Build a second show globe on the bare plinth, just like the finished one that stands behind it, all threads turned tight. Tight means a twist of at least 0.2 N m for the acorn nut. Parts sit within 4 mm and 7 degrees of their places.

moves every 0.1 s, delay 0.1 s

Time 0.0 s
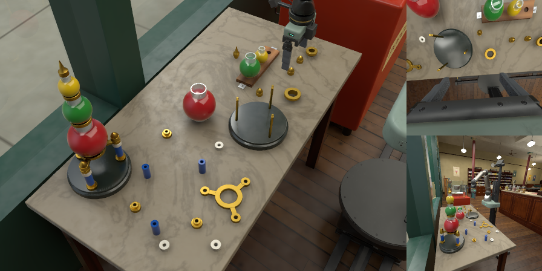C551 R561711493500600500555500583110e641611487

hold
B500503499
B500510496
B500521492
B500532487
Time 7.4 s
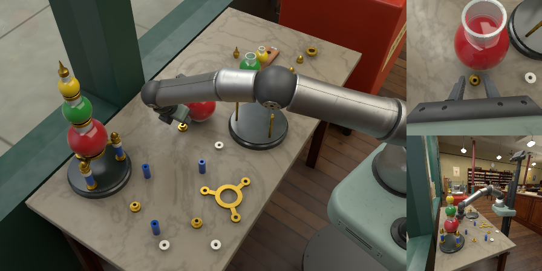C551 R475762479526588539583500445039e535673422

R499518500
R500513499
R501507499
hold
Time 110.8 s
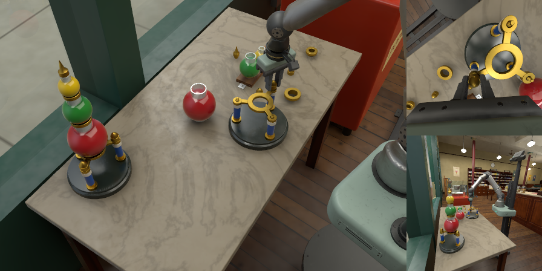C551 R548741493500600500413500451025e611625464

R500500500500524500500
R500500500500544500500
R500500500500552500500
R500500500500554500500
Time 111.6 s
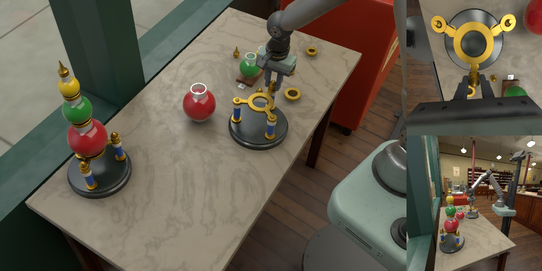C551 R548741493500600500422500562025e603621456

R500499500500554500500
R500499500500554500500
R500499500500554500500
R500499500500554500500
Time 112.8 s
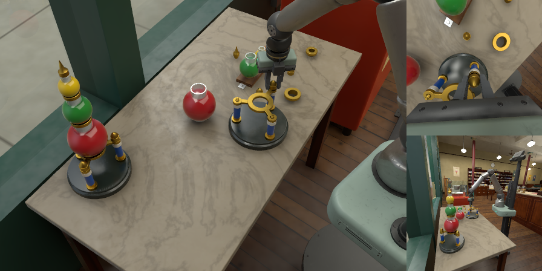C551 R548741493500600500600500498025e589619442

R500499500500554500500
R500499500500554500500
R500499500500554500500
R500499500500554500500
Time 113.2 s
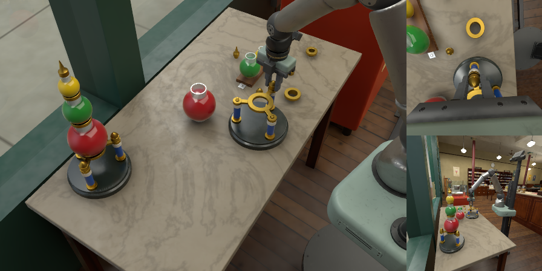C551 R548742493500600500566500425025e584620438

R500499500500554500500
R500499500500554500500
R500499500500554500500
R500499500500550500500
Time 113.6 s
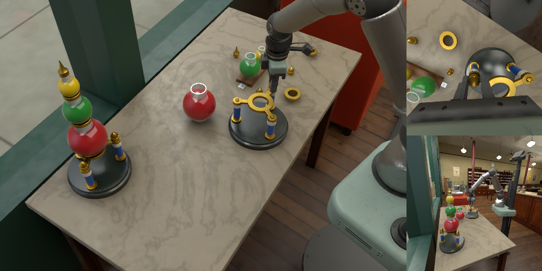C551 R548742493500600500489500401025e578622433

R500499500500531500500
hold
hold
hold
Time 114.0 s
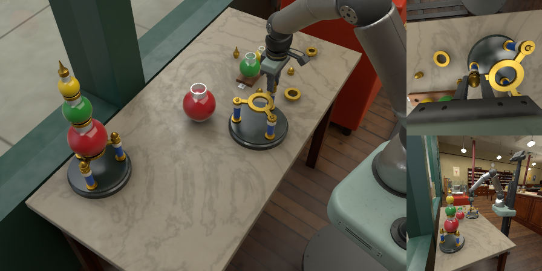C551 R548742493500600500445500417025e574623430

hold
R500498500
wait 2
R500498500500500500510
hold
R500498500
hold
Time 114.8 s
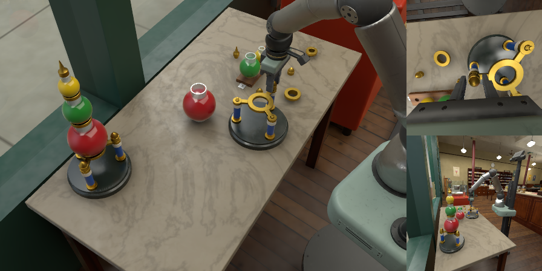C551 R548741493500600500445500417035e575623430

R500500500500488500500
R501500500500467500500
R501500500500452500500
R500500500500447500500
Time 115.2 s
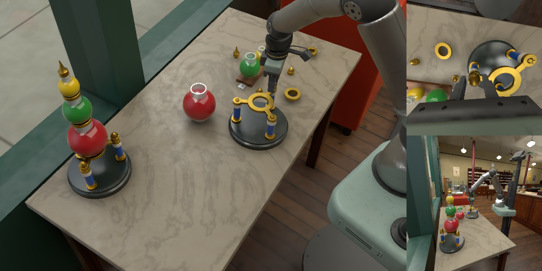C551 R548741493500600500475500403035e576622431

R500500500500447500500
R500500500500448500500
R500500500499448500500
R500500500499447500500
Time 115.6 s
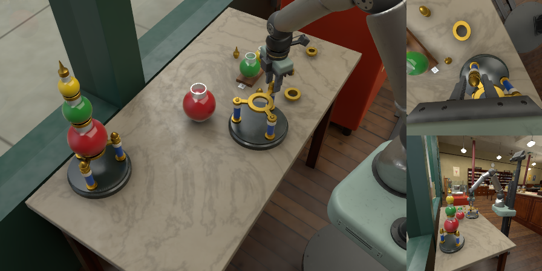C551 R548741493500600500553500415035e582620436

R500500500500447500500
R500500499500448500500
R500500500500448500500
R500500501500447500500
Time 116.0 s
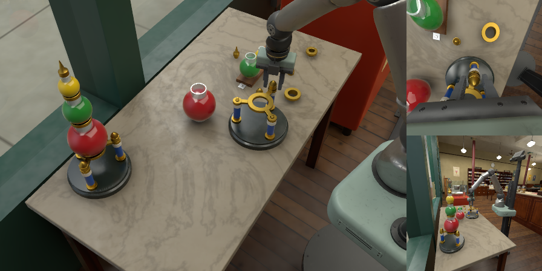C551 R548741493500600500598500479035e587620440

R500500500500447500500
R500500500500447500500
R500500500500448500500
R500500500500448500500
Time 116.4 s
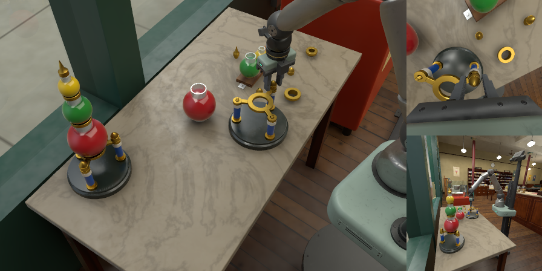C551 R548741493500600500582500557035e591619444

R500500500500447500500
R500500500500447500500
R500500500500448500500
R500500500500448500500
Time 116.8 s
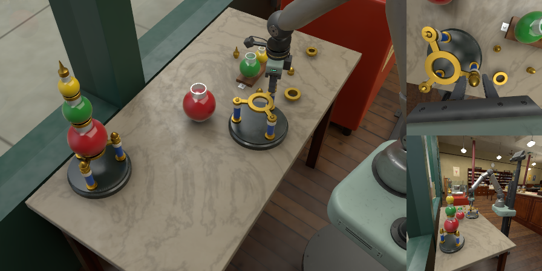C551 R548741493500600500516500599035e596619449

R500500500500447500500
R500500500500447500500
R500500500500447500500
R500500500500448500500
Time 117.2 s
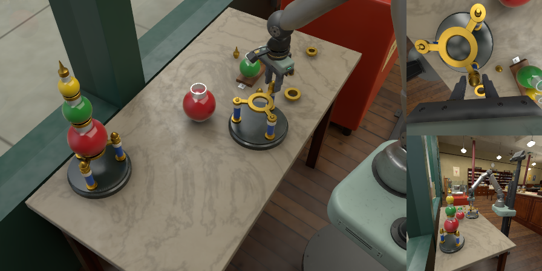C551 R548741493500600500439500579035e601620453

R500500500500448500500
R500500500500447500500
R500500500500447500500
R500500500500448500500
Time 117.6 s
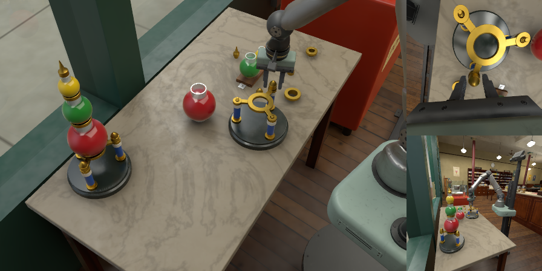C551 R548741493500600500401500511035e606622458

R500501500500456500500
R500501500500469500500
R500501500500483500500e507504507
R500501500500494500500
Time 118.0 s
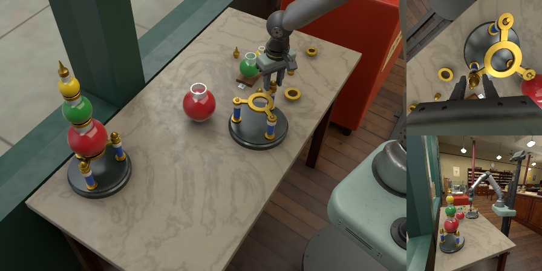C551 R548741493500600500411500454035e610624463

hold
R500500500500500500500
R501500500500500500465
hold
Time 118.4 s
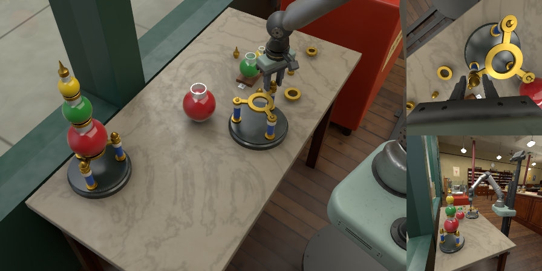C551 R548741493500600500412500452029e611625464

hold
hold
R500500500500513500500
R500500500500535500500
R500500500500549500500
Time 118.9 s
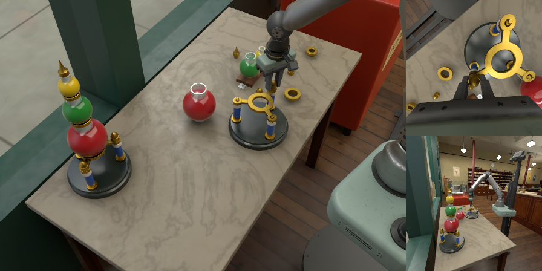C551 R548741493500600500409500459024e610624463

R500500500500553500500
R500500500500554500500
R500500500500554500500
R500500500500554500500
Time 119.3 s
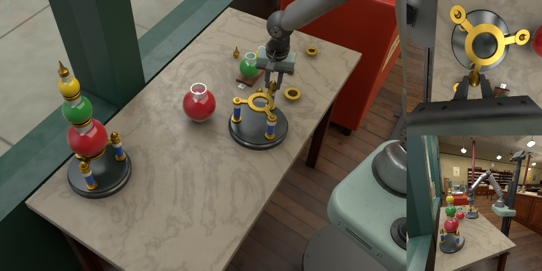C551 R548741493500600500407500536024e605622458

R500500500500554500500
R500500500500554500500
R500499500500554500500
R500499500500554500500
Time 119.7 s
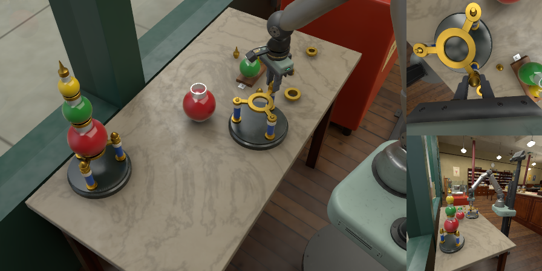C551 R548741493500600500463500593024e600620453

R500499500500554500500
R500499500500554500500
R500499500500554500500
R500499500500554500500
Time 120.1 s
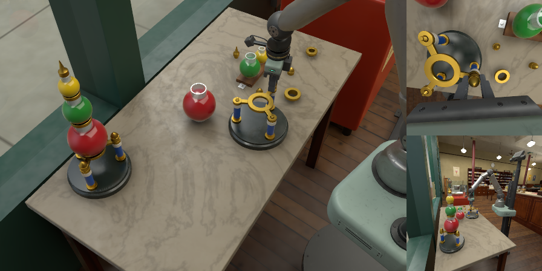C551 R548741493500600500543500590024e595620448

R500499500500554500500
R500499500500554500500
R500499500500554500500
R500499500500554500500
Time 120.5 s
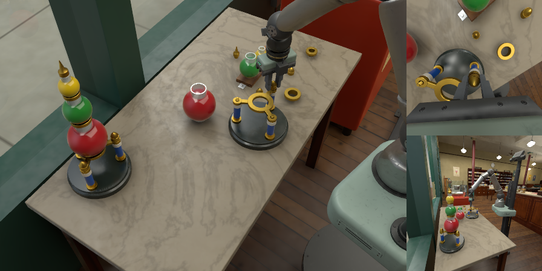C551 R548741493500600500596500529024e590619444

R500499500500554500500
R500499500500554500500
R500499500500554500500
R500499500500554500500
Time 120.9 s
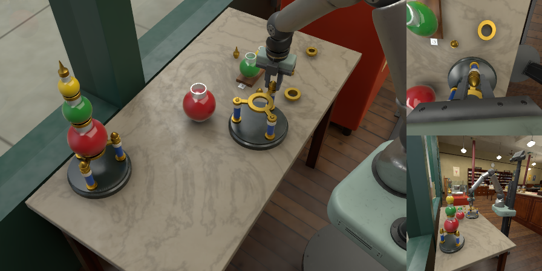C551 R548742493500600500586500449024e586620439

R500499500500554500500
R500499500500554500500
R500499500500554500500
R500499500500554500500
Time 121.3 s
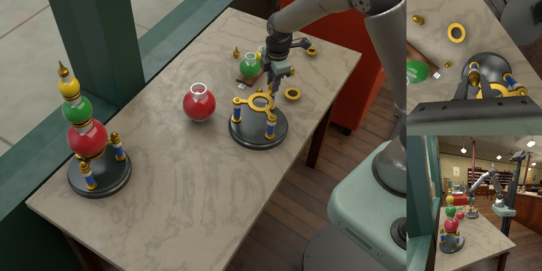C551 R548742493500600500520500402024e580621435

R500499500500554500500
R500499500500541500500
R500499500500519500500
hold
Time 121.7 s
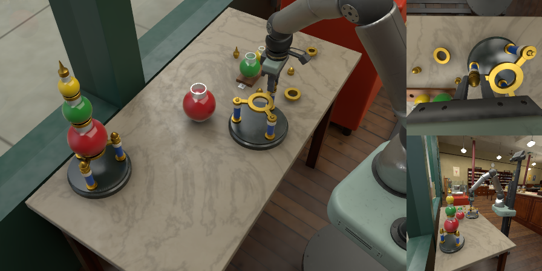C551 R548742493500600500448500415024e575623430

hold
R500499500500500500510
hold
hold
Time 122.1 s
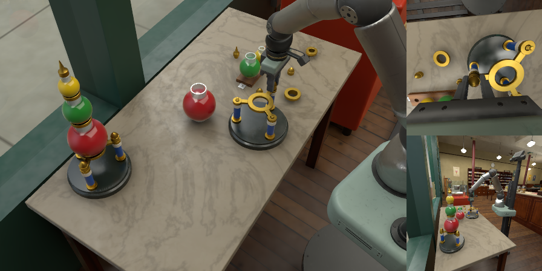C551 R548742493500600500444500417032e575623430

hold
R501500500500496500500
R501500500500478500500
R500500500500458500500
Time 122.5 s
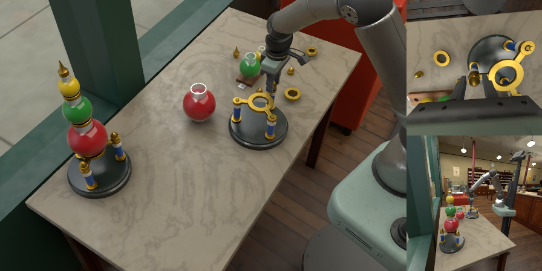C551 R548741493500600500446500416034e575623430

R500500500500449500500
R500500500500447500500
R500500500500447500500
R500500500500447500500
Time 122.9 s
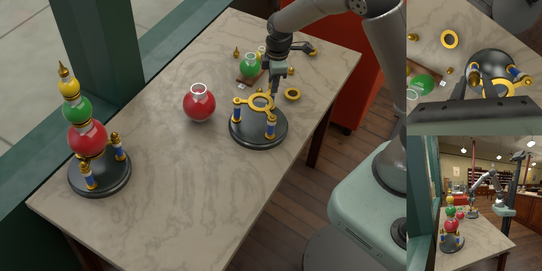C551 R548741493500600500515500401034e580621434

R500500500500448500500
R500500500500448500500
R500499500500447500500
R500499500500447500500
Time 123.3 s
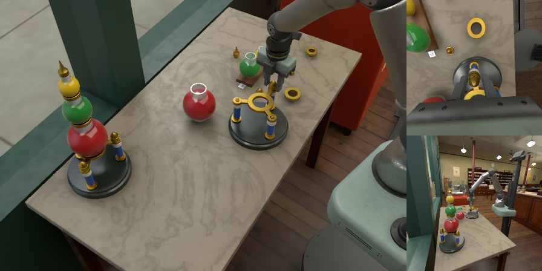C551 R548741493500600500582500442034e585620439

R500500500500448500500
R500501500500448500500
R500500500500447500500
R500500500500447500500
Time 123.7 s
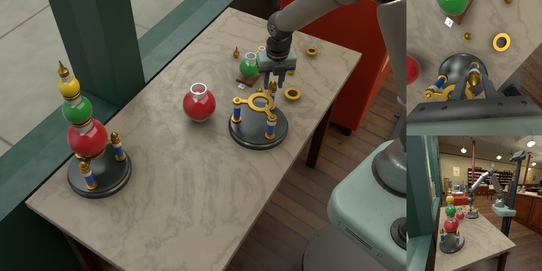C551 R548741493500600500598500519034e590619443

R500500500500448500500
R500500500500448499500
R500500500500447499500
R500500500500447500500
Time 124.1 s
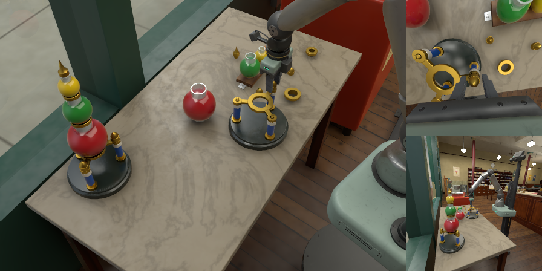C551 R548741493500600500554500584034e594619447

R500500500500448500500
R500500500500448500500
R500500500500447500500
R500500500500447500500
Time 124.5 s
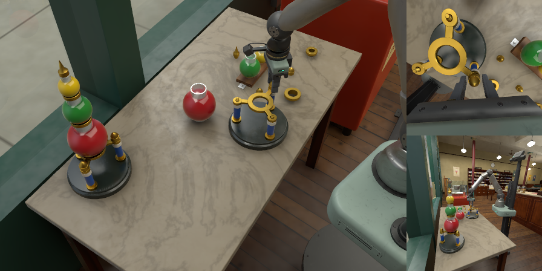C551 R548741493500600500476500597034e599620451

R500500500500447500500
R500500500500448500500
R500500500500448500500
R500500500500447500500
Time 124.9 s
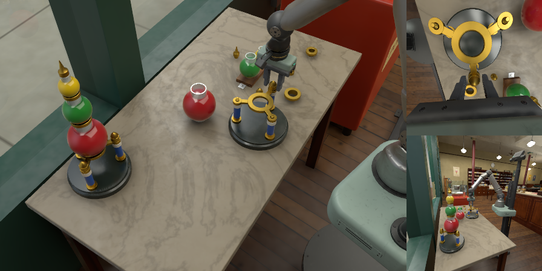C551 R548741493500600500413500550034e604621456

R500500500500447500500
R500501500499450500500
R500501500500462500500
R500501500500477500500
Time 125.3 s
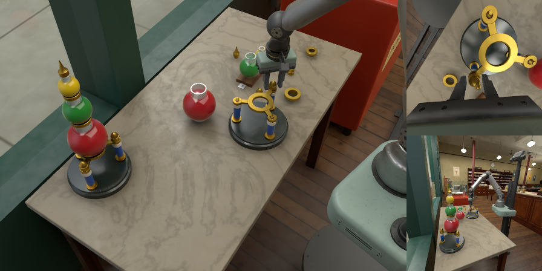C551 R548741493500600500404500473034e609624462

R500501499500489500500
hold
hold
R500500500500500500466
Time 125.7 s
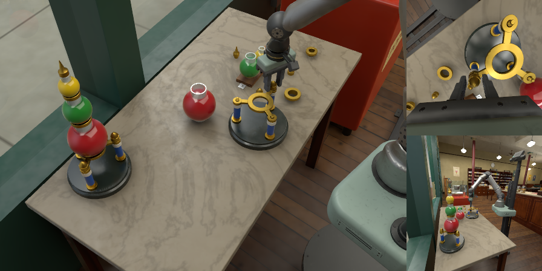C551 R548742493500600500412500452034e610624463

hold
hold
hold
R500500500500504500500
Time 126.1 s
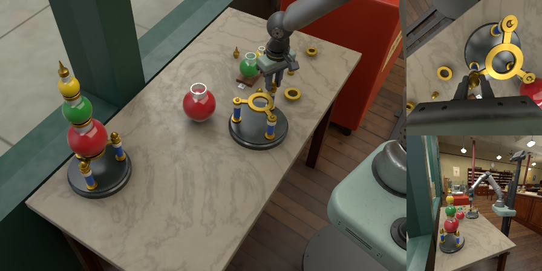C551 R548742493500600500412500452024e610624463

R500500500500523500500
R500500500500544500500
R500500500500553500500
R500500500500554500500
